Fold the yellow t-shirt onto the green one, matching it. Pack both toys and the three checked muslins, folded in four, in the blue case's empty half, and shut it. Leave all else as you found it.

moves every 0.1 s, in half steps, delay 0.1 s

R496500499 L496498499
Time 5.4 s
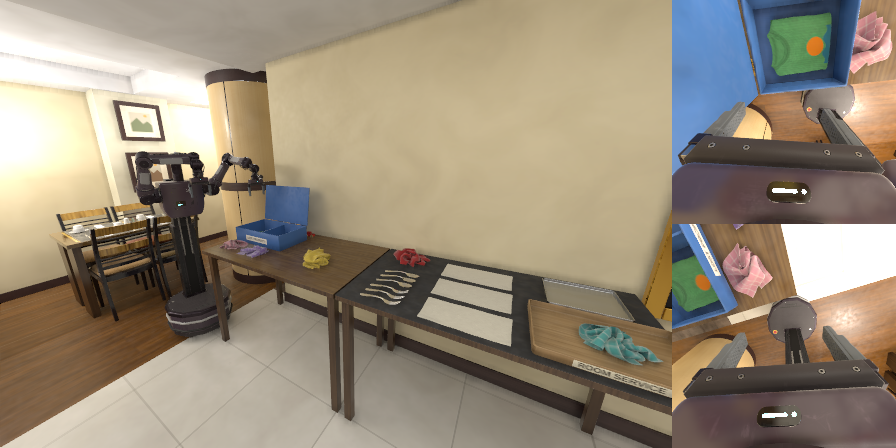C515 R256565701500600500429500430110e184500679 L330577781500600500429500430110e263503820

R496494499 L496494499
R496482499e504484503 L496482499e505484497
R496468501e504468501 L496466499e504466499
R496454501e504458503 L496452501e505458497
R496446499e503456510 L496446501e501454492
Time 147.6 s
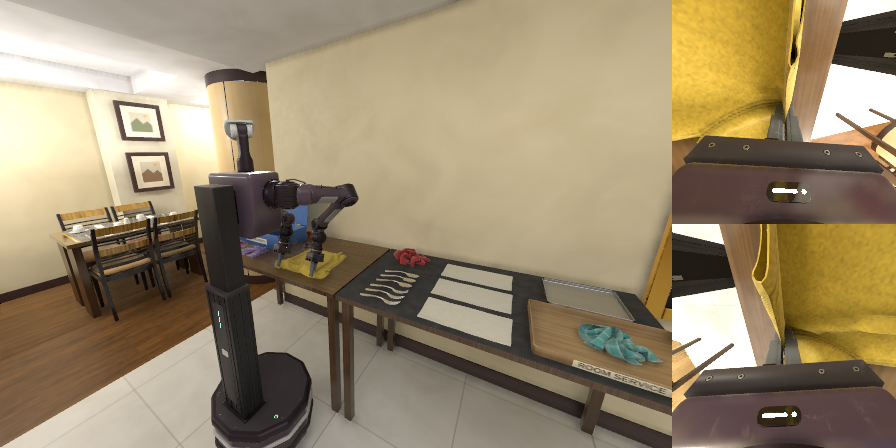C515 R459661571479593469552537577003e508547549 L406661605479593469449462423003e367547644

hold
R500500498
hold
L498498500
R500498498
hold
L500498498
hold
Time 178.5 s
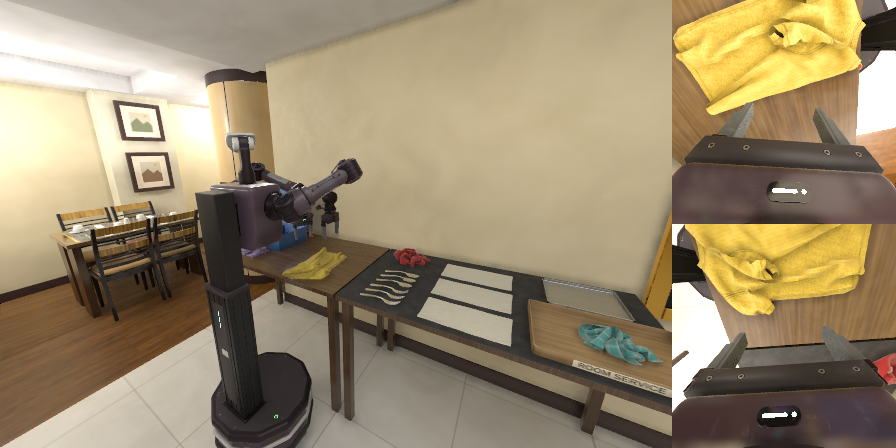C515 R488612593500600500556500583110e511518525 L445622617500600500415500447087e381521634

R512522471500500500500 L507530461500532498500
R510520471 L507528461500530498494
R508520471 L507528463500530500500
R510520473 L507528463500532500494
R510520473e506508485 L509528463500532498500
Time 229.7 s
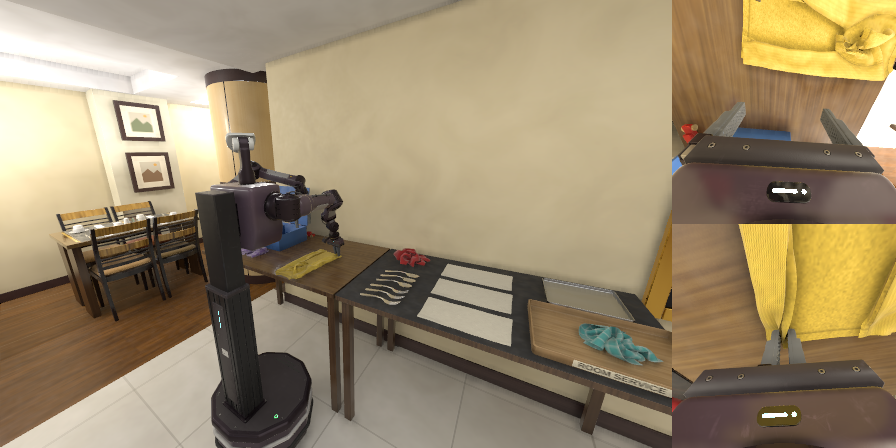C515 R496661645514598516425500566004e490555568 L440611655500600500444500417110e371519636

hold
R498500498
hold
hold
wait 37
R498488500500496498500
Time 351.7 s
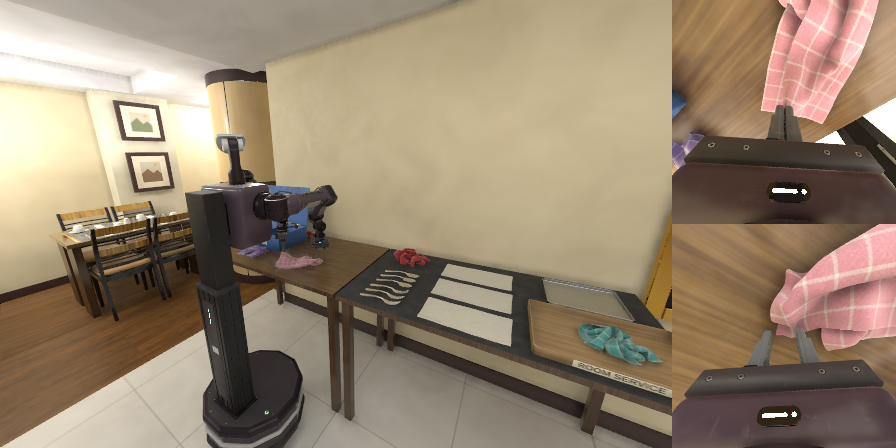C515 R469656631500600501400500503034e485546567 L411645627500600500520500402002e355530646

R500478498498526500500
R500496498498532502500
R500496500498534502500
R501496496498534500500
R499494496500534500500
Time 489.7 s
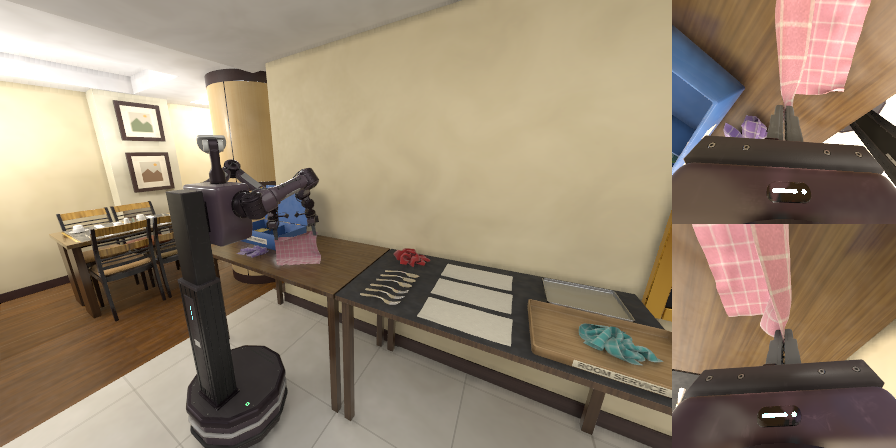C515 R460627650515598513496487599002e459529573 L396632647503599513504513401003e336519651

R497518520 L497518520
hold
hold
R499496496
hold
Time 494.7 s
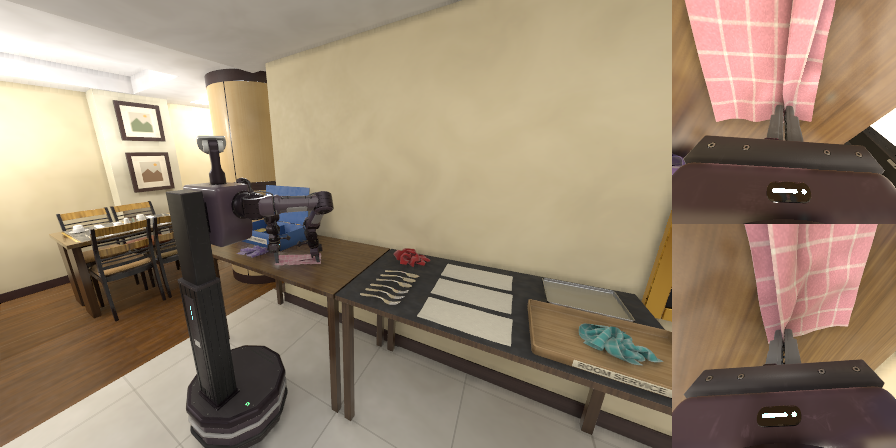C515 R465661623514593534496466594002e479553542 L400663625504600500504500400004e348544653

hold
hold
hold
R496498497500500500504 L499498496500500500508
R496496497 L497498492e502510500
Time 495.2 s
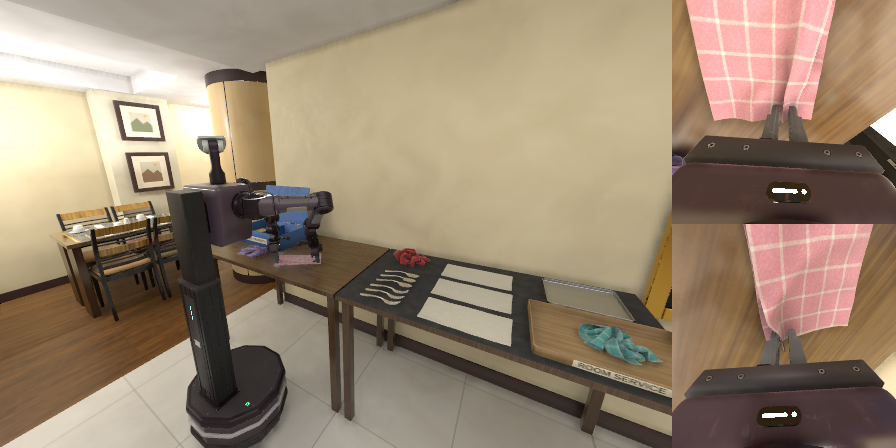C515 R465661623514593535496466594016e479553542 L400663625504600500504500400020e348544653

R498496498500500500504 L497500490500500500507e502514500
R498496498 L497500490e504510499
R498494498500500500504 L497498490500500498508
L500498488
R498494498500500500504 L498500488500500500507
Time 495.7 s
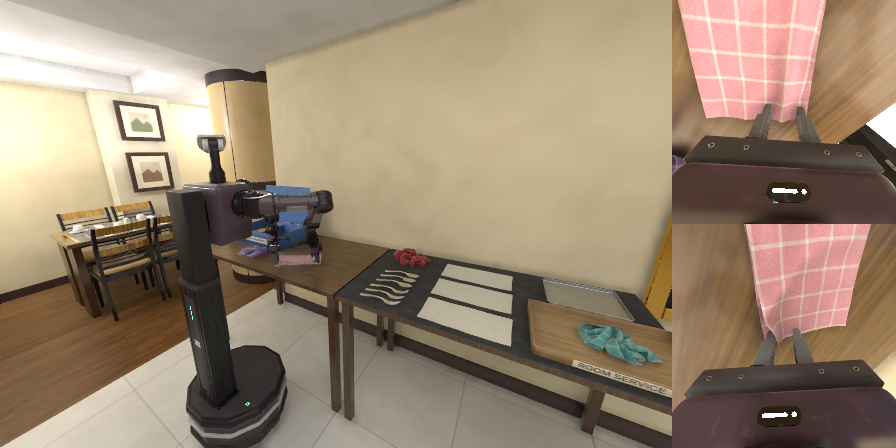C515 R465661623514593534496466594024e479552542 L400663622504600500504500400035e348546653

R498494498 L498500488
R499492496 L499498490
R497490490
R497490490
L496500499
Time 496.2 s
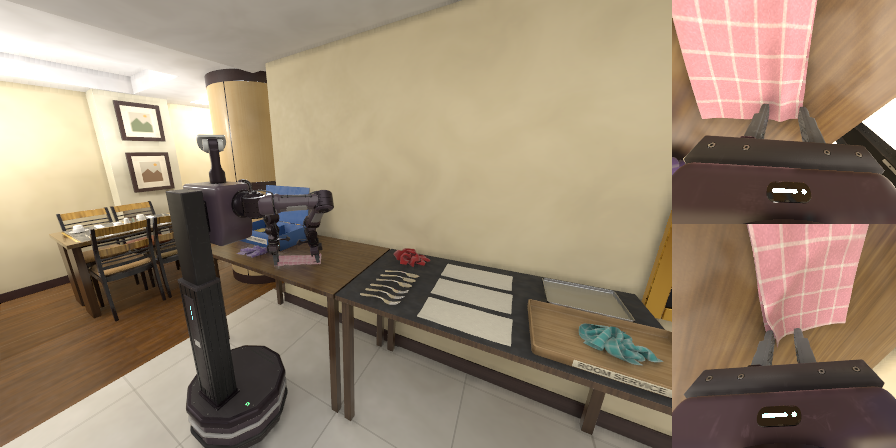C515 R465659621514593534496466594028e480551540 L400662620504600500504500400042e349547653

hold
R498498500
L498498500
hold
hold
L496498499
R498496500
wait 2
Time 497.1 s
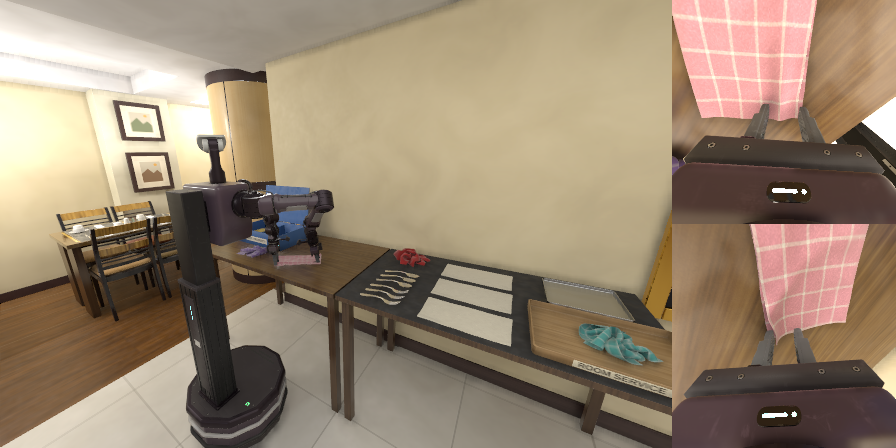C515 R465658621514593534496466594028e480551540 L400662620504600500504500400042e349546653

hold
R498482486496500499503 L498478498
R498466473492500499510 L499458496
R494456483486500498500 L496446497
R492452499480500497516 L497440504500500500503
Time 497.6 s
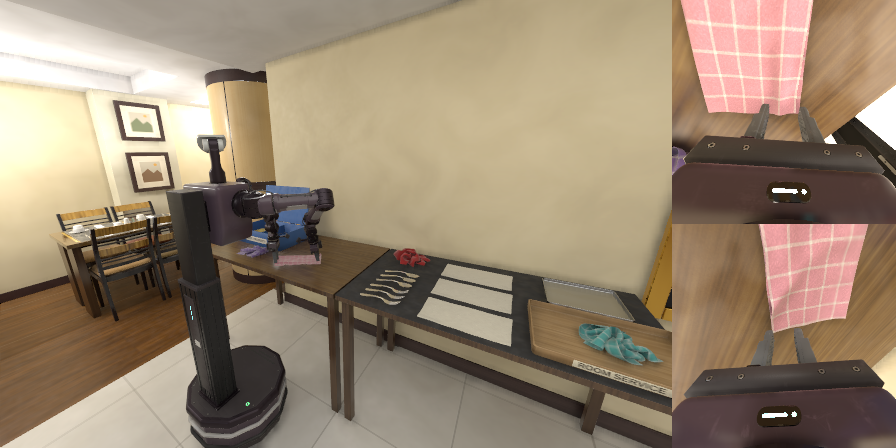C515 R465652617514595529496471596038e480547539 L400655619504600500504500400042e347542653

R491450509476500499500 L497438510e484460500
R491454509478500499500 L495444509e484460498
R491470505486500498500 L497464504
hold
hold
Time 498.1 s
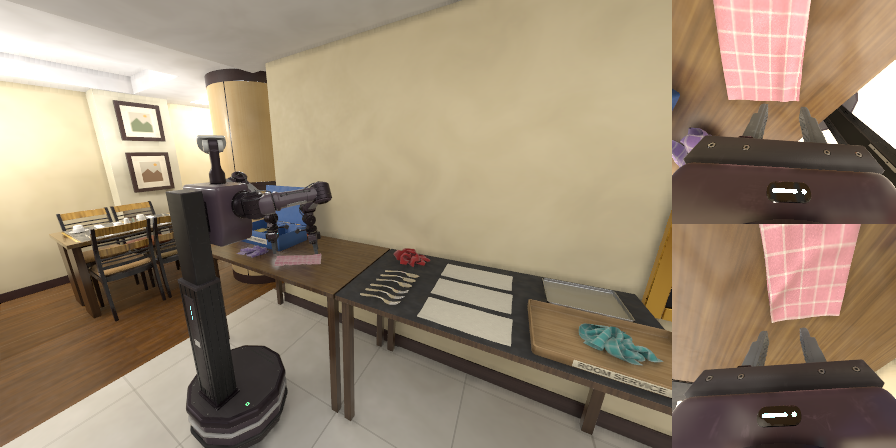C515 R464643619515598514496486599045e477542547 L399643621504600500504500400045e343534653

hold
hold
hold
hold
hold
R492500497496510512500 L505500511501510496503
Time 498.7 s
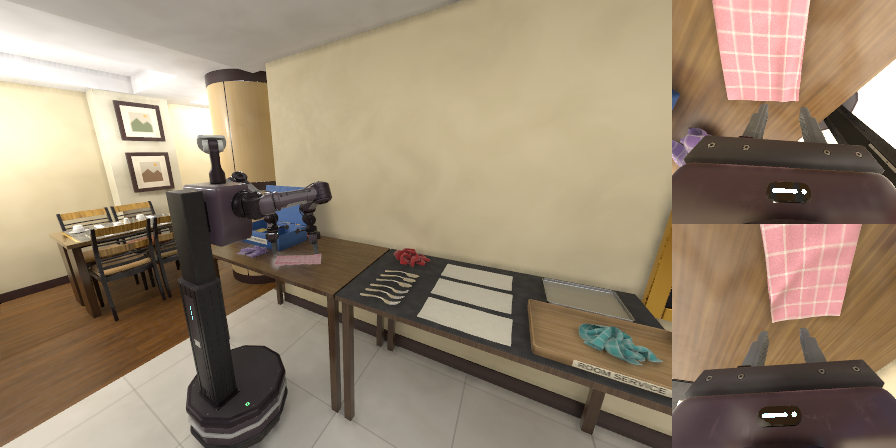C515 R464643619515598514496486599045e477542547 L399644621504600500504500400045e343534653

R486504496491518521503 L511504524501520494500
R486506496491520525500e496506512 L512506530499522492500
R484504498491520525505 L510506530499522492505
R484502498491520525500 L510504528499522492500
R482504496491522523500 L513504526499522492500
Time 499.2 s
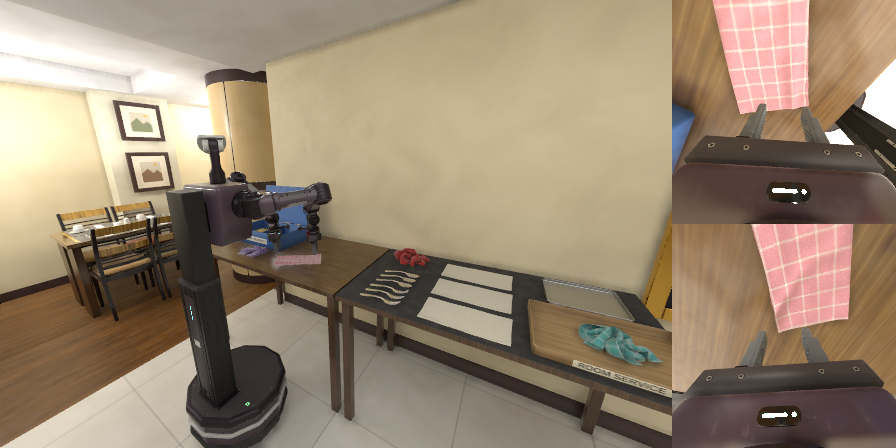C515 R461645619497600506515495599050e477544549 L403645628509600498486499401050e339534655

R481506489494526513500 L516504528501526494500
R476506485497530506500 L518506531500532498500
R476508481500534502500 L520508531500534500500e521498491
R476508483500534500500 L522508531500534500500
R474508486500532498500 L525508528500534500500e521512495
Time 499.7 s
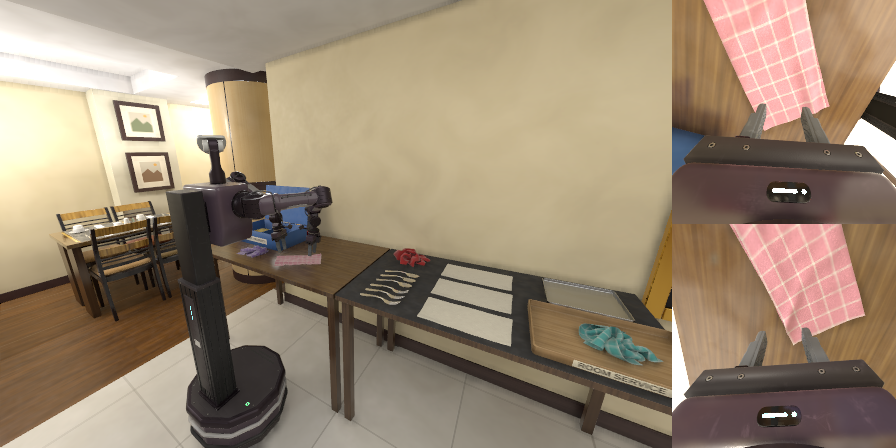C515 R455647615489599505542500591050e478548545 L408647637511599495458500409050e342534654

R471508490500532498500 L523508523500532500500e516520498
R471508492500534500500 L523508523502532498500e523518493
R473508492500534500500 L525508524502534498500e528512490
R473506494500534500500 L526506518500534500500e528516490
R472508498500532500500 L524508513500532500500e528522490
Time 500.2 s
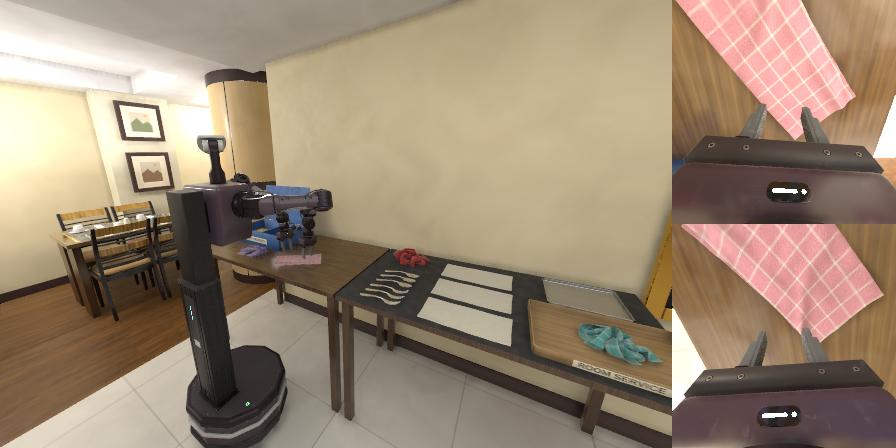C515 R448650613491599508569500572050e479552544 L416650644509599492431500427050e348538652

R471508502500532500500 L524508513500532500500e530518486
R471506504500534500500 L524506513500534498500e532520484
R471508504500534500500 L523508509500534498500e530522484
R473508508500532500500 L524508505500532500500e533522482
R475508509500532500500 L524508505502532500500e533524482
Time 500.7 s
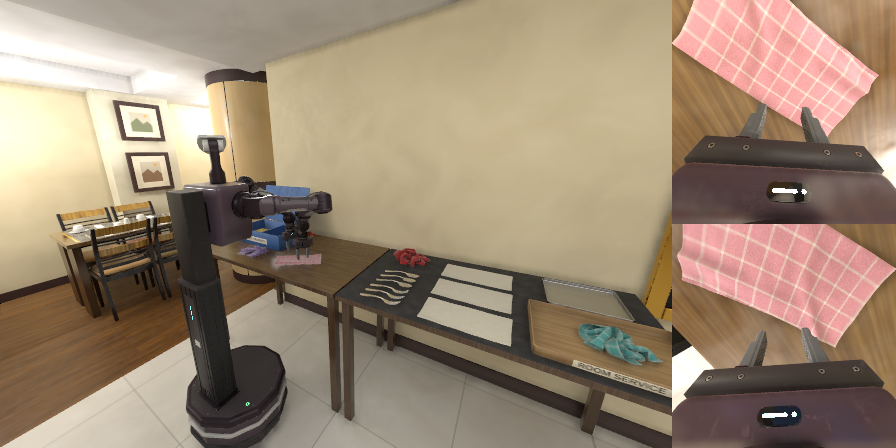C515 R441653614494599511589500547050e477555548 L423653647506599489412500453050e356543648

R474508511500534500500 L524506503502534498500e534526476
R476508511500534500500 L520508501500534500500e534526476
R476508515500532500500 L518508498500532500500e531528478
R479506517500532500500 L516508498500532498500e527526479
R480506515500532500500 L514506498500532498500e527520477
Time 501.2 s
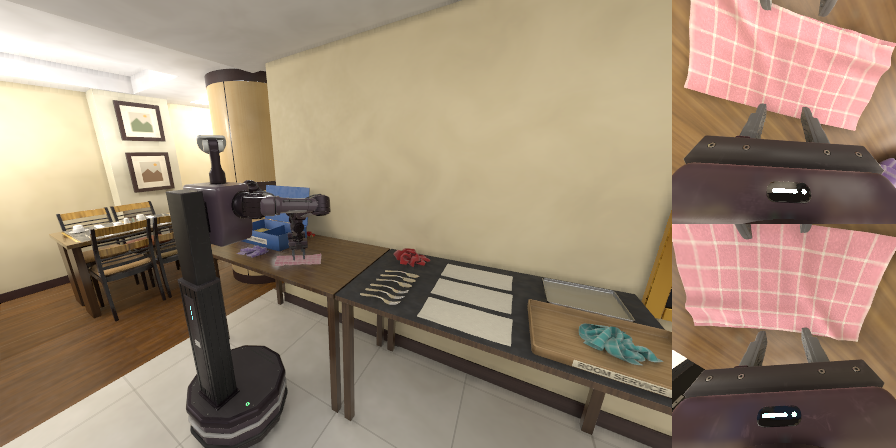C515 R435655618498599512599500516050e475559554 L430655647502599488401500484050e363549643

R485504508500520500500 L506504499502520500500e521516481
hold
R498498500
hold
hold
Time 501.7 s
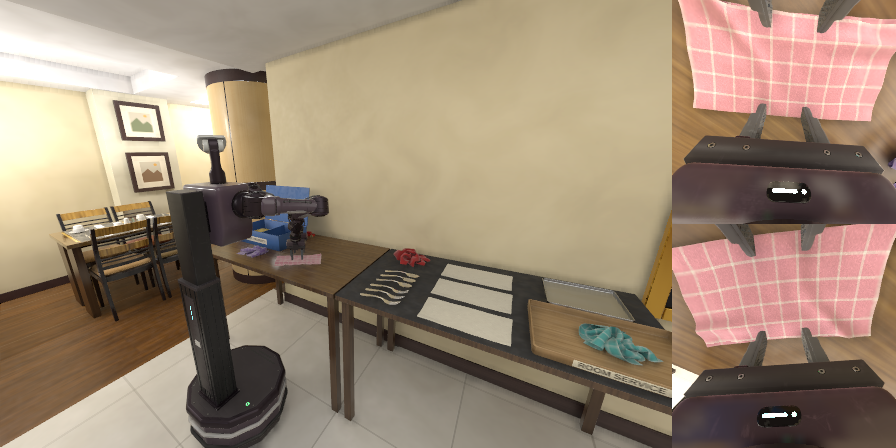C515 R433656620499599512600501504050e474560556 L432656647501599488400500496050e365551641

hold
hold
L496500499
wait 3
R496520501 L494518501
R494538503 L492538503e503542492
R494532501 L492534503
R496516499 L494518501
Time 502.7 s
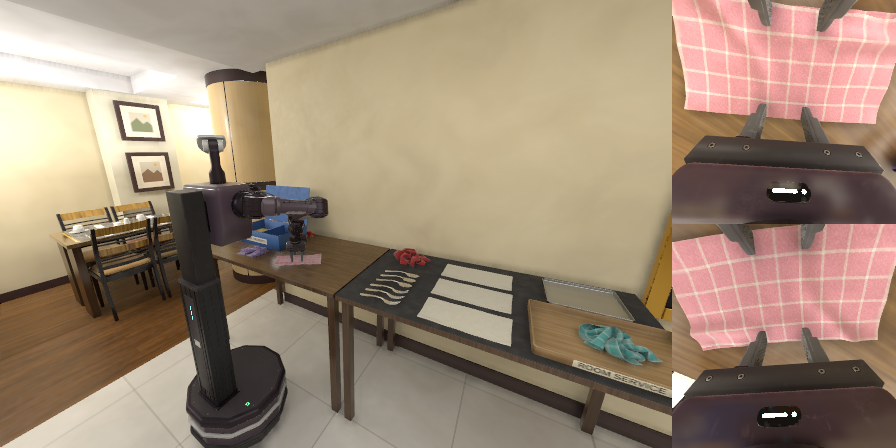C515 R432661620499599512600500504050e472563557 L431662648501599488400500496050e365556640

R496506499
L496500497
hold
hold
R496502499500500500494 L498500500498500500494
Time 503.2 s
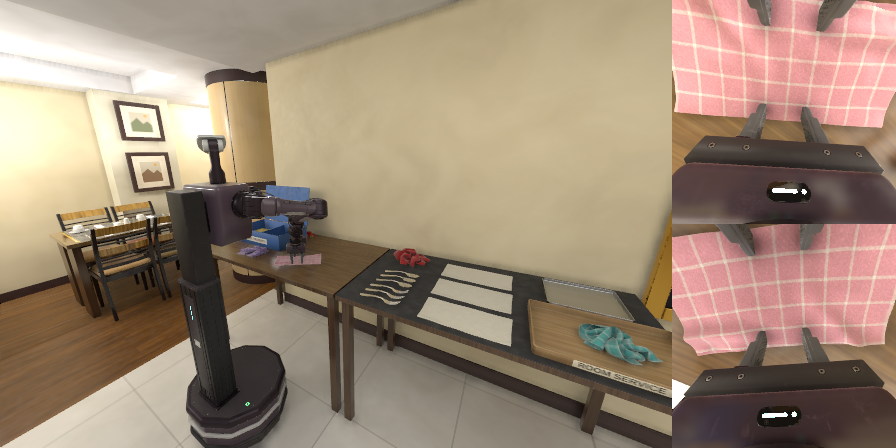C515 R432663621499599512600500504050e472564558 L431663648501599488400500496050e366557640

hold
hold
hold
hold
hold
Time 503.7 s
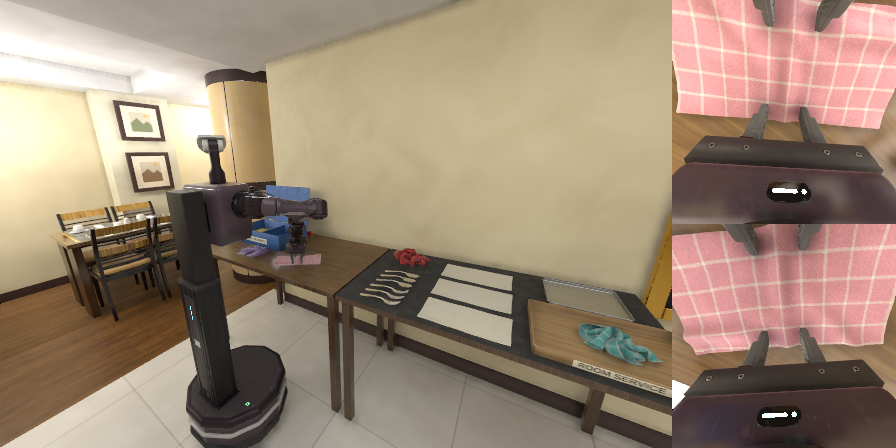C515 R432663621499599512600500504044e472564558 L431663648501599487400500496044e366557640

R498502498500500500497 L496500499500500500497
hold
hold
R498502498500500500495 L496500499502500500495
hold
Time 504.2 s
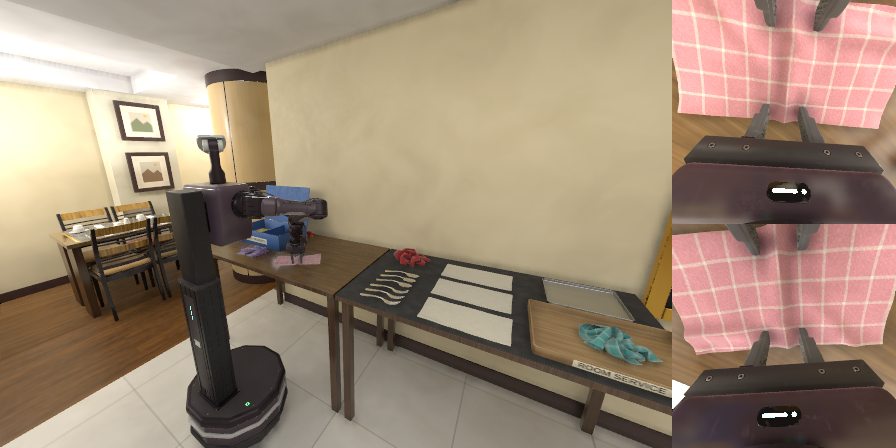C515 R432663620499599512600500504037e472564558 L431663648500599488400500496036e366557640

hold
hold
R498502500500500500496 L496500497500498500497
hold
hold
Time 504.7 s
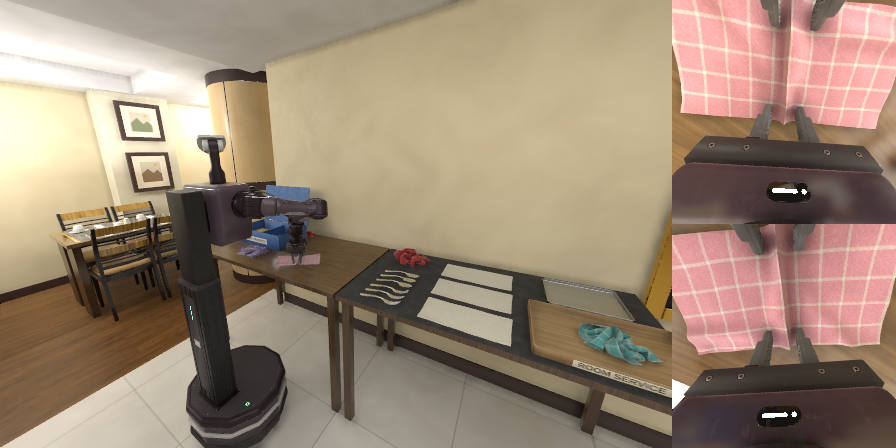C515 R432663621499599512600500504033e472564558 L431663648500599488400500495033e366557640

L496500499
R498502498500500500496 L496500499498500500495
hold
hold
hold
R498502500500500500496 L496500499500500498497
